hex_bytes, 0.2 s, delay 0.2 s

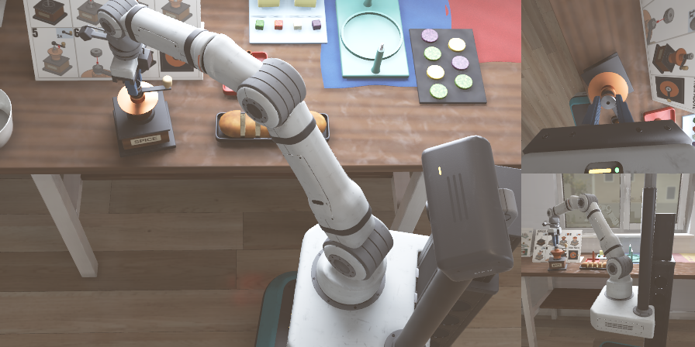R -250 1343 989, 0 100 0, 17 0 99, 27. Base. Camera 1533, 2 87 49, 100 -2 0

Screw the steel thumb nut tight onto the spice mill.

8008008007FF80080A8C5800800800
